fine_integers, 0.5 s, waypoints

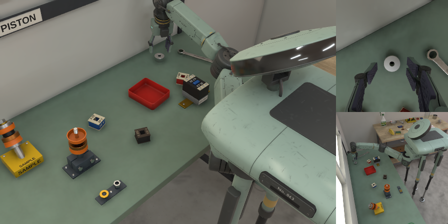R 841 -311 62, 14 -7 -99, -44 -90 0, 64. Base. Camera -133 660 978, 50 -53 -69, -70 -71 4
84125,-31149,6175,30155,-7036,2308,6442,0,0,0

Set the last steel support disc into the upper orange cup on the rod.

83933,-31030,3314,30120,-7173,2297,6445,2,-1,-1
